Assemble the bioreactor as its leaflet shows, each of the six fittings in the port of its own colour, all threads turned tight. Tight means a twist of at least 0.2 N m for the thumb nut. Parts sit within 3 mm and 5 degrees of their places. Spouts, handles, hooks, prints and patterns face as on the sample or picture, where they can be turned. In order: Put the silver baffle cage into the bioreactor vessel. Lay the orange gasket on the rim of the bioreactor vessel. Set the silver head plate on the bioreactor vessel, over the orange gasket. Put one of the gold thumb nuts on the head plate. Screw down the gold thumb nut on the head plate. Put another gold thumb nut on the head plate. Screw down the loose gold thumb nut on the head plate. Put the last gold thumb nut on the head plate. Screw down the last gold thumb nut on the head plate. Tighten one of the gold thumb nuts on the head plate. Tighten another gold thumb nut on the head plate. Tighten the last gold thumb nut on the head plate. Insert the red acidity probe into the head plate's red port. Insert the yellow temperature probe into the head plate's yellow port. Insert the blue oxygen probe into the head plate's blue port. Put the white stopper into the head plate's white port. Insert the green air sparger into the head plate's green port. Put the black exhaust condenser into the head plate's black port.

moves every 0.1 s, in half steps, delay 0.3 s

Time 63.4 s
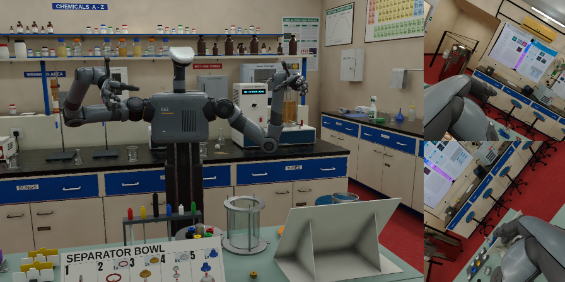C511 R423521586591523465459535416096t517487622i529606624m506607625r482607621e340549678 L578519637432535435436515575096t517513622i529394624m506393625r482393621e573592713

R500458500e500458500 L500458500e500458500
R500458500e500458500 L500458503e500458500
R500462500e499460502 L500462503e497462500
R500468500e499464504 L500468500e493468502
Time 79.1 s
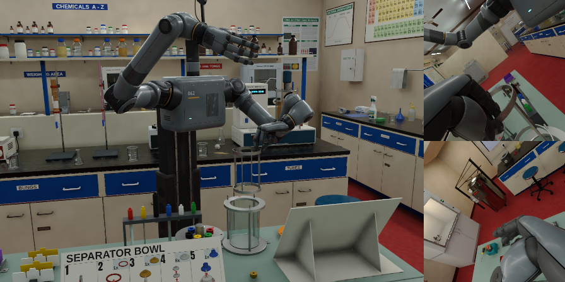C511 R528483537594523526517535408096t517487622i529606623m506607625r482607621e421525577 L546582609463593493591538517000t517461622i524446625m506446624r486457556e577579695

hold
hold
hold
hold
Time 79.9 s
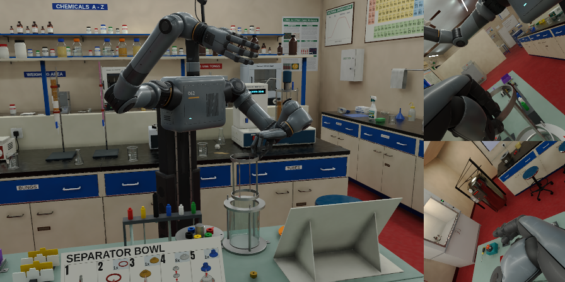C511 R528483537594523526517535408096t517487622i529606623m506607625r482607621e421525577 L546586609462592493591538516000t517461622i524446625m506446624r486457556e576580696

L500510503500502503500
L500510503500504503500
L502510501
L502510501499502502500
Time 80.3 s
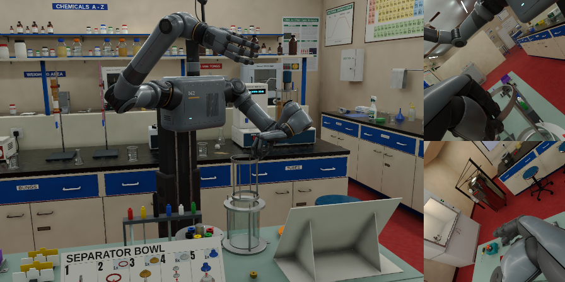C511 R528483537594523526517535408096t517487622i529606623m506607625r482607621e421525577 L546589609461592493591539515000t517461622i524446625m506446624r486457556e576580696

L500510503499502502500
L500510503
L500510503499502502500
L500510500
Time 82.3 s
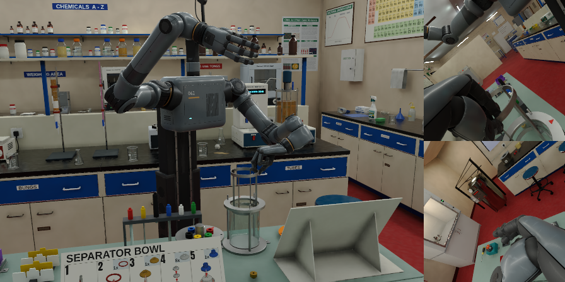C511 R528483537594523526517535408096t517487622i529606623m506607625r482607621e421525577 L546606609460591495591541510000t517461622i524446625m506446624r486457556e572583697

L500566500
L499560502
L502552501
L500538500
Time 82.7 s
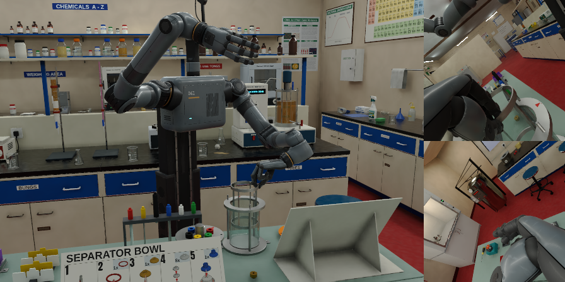C511 R528483538594523526517535408096t517487622i529606623m506607625r482607621e421525577 L546619609460591495591541510000t517461622i524446625m506446624r486457556e570585697

L500522500
L500508500
L502506501
hold
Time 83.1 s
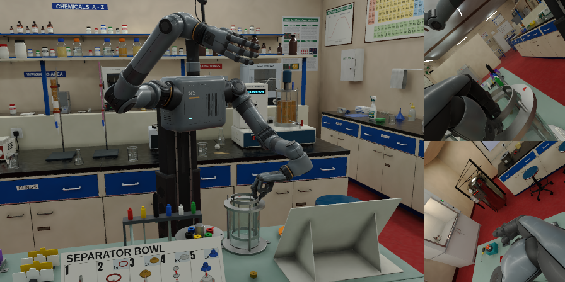C511 R528483537594523526517535408096t517487622i529606623m506607625r482607621e421525577 L546631609459591495591541510000t517461622i524446625m506446624r486457556e568586695

L503504503t505475488m500515491
hold
Lt503480492i499515493m500511494
L505502504t501493498i500505498m500504498
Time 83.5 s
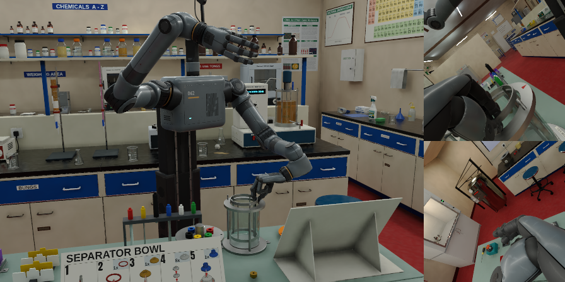C511 R528483538594523526517535408096t517487622i529606623m506607625r482607621e421525577 L546631609460591494591541510000t517460622i524446625m506446624r486457556e568586695

L506498502t500501500i500499500m500499500
Li500499500m500499500
Lt500502500i500499500m500499500
Lt500503500i500499499m500499499
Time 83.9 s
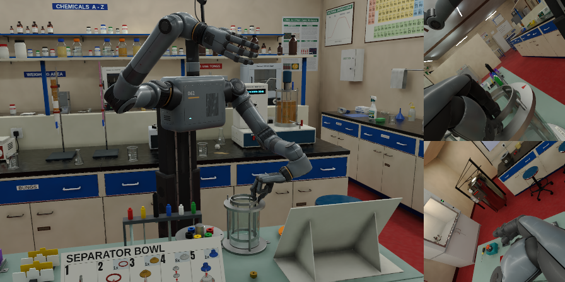C511 R528483538594523526517535408096t517487622i529606623m506607625r482607621e421525577 L546631609460591494591541510000t516460622i524445625m506445625r486457556e568586695

Lt500506500i500498499m500497499
Lt500507500
Lt500507501m500498500
Lt500506501
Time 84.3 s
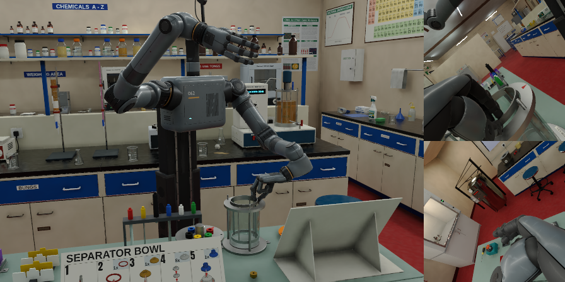C511 R528483537594523526517535408096t517487622i529606623m506607625r482607621e421525577 L547631609460591495591541510002t517461621i524443625m506442624r486457556e568586695

Lt500506502
L502500501t499506502
L502486501
L502472501t499511502i501494500m500495500r500501502
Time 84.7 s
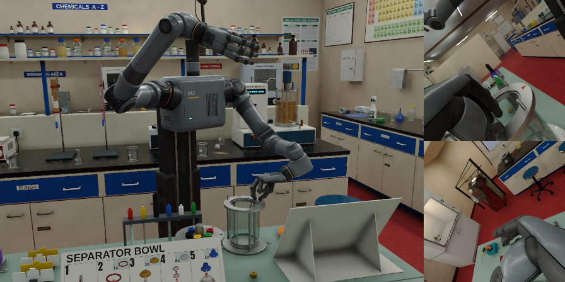C511 R528483538594523526517535408096t517487622i529606623m506607625r482607621e421525577 L547630609460591494591541510008t517465621i525441624m506440624r486457556e568586695

L499466502501498498500t500512501i501488500m500489500r500501505
L497470503502496494500t501512500i501486500m500486500r500501505
L498480506503490487500t501506500i501490500r500501505
L498494509505484481500r500501505
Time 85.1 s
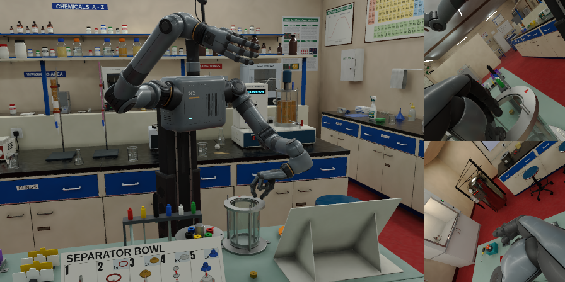C511 R529483537594523526517535408096t517487622i529606623m506607625r482607621e421525577 L547626610460592495591540511023t516475623i525435624m506435624r487458558e569586696

L497502510507480479500r500501505
L498502512508478478500
L497500510509476476500
L497502510508476475500
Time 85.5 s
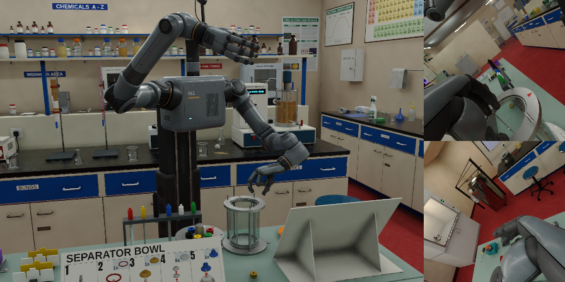C511 R528483538594523526517535408096t517487622i529606623m506607625r482607621e421525577 L547624611473596494594528522039t517481623i526425624m506425624r487459565e570587702

L497500510506478477500
L497500510507482479500
L498500506506486484500t500501500
L497502503503490490500
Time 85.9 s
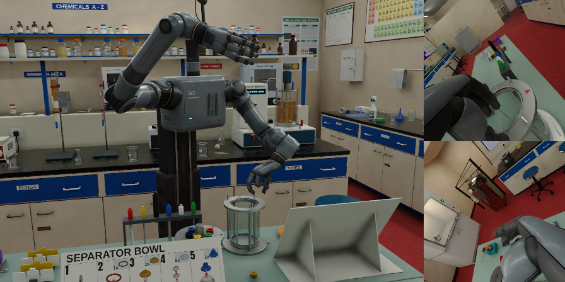C511 R528483538594523526517535408096t517487622i529606623m506607625r482607621e421525577 L547624614491600497592510539039t517481623i526425624m506425624r487460567e570588709

L499502502502494494500
hold
hold
hold
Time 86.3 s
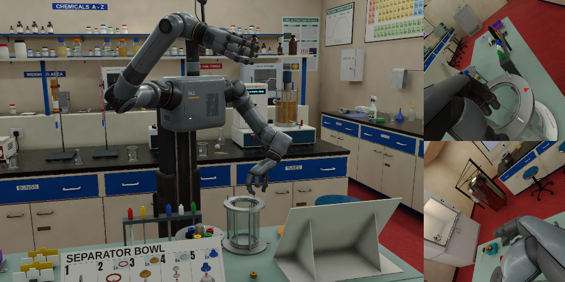C511 R528483538594523526517535408096t517487622i529606623m506607625r482607621e421525577 L547624615500600499588500547040t517482623i526425624m506425624r487460567e570588711

L502514501
L503530503
L500540503
L502540501
L503536503
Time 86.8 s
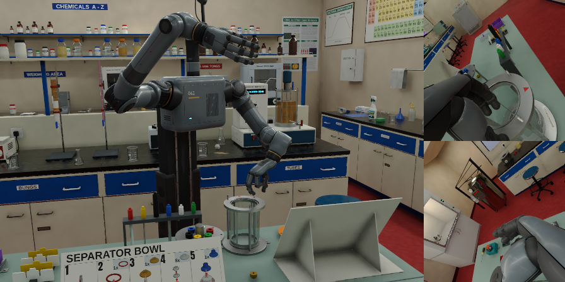C511 R528483538594523526517535408096t517487622i529606623m506607625r482607621e421525577 L547626615500600500588500547040t517482623i526425624m506425624r487460567e570588711

L505528504
L502514507500494500500
L499504507500488500500
L495500509500484500500
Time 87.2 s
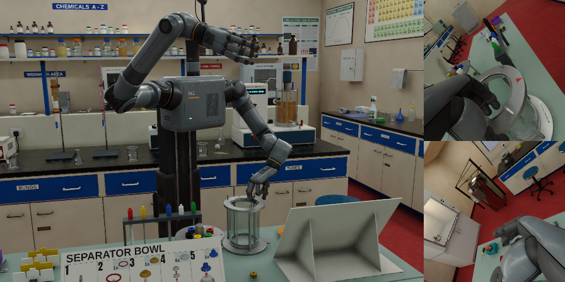C511 R528483537594523526517535408096t517487622i529606623m506607625r482607621e421525577 L548634615500600500588500547040t517482623i526425624m506425624r487460567e568589712

L493500512500482500500
L493500512500480500500
L494500511500482500500
L495500506500488500500
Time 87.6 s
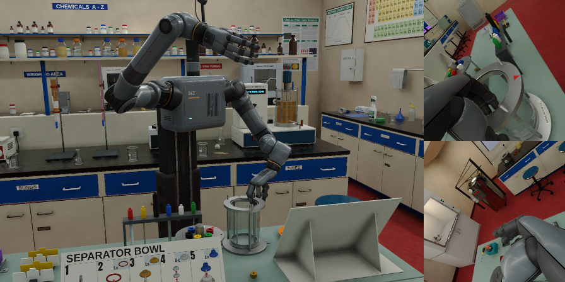C511 R528483537594523526517535408096t517487622i529606623m506607625r482607621e421525577 L547636617500600500584500555040t517482623i526425624m506425624r487460567e566591716

L496498502
L498492496500504500500
L498486493500508500500
L499470494500506500500
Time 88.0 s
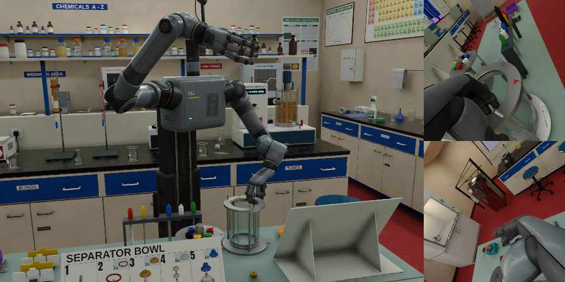C511 R528483538594523526517535408096t517487622i529606623m506607625r482607621e421525577 L546636618500600500577500564040t517482623i526425624m506425624r487460567e565592720

L500456497
L500456500
L500462500
L500476500
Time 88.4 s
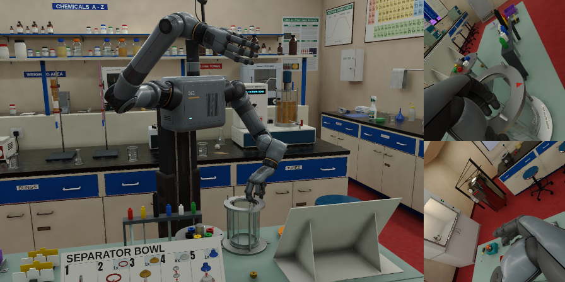C511 R528483537594523526517535408096t517487622i529606623m506607625r482607621e421525577 L546632617500600500579500561040t517482623i526425624m506425624r487460567e566591718

hold
hold
hold
L506484505497498503500t500501500i500499500m500499500
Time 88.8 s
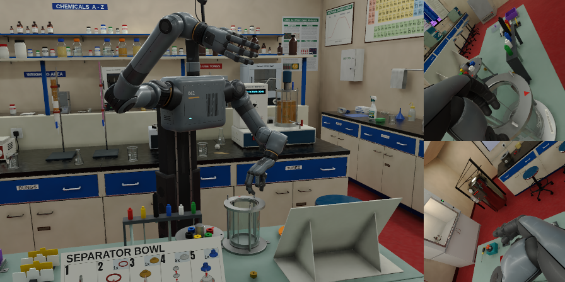C511 R528483538594523526517535408096t517487622i529606623m506607625r482607621e421525577 L545624617500600500580500561040t517482623i526425624m506425624r487460567e568590717

L517472511494492508500
L530482520489484514500
L545502527484480516500
L553522533484474516500
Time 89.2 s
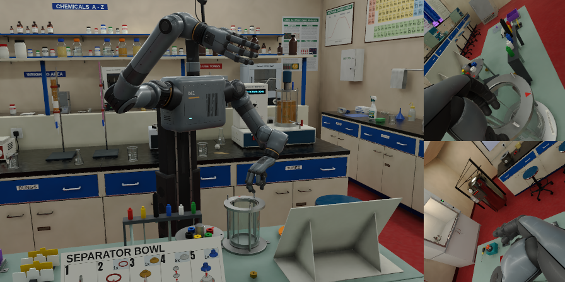C511 R528483537594523526517535408096t517487622i529606623m506607625r482607621e421525577 L547621618497600498578504563041t517482623i526424624m506424624r487460567e568590719

L555536534486470514500e458508569
L553544533485468511500e451510563
L551548532488466508500
L550552531492464504500
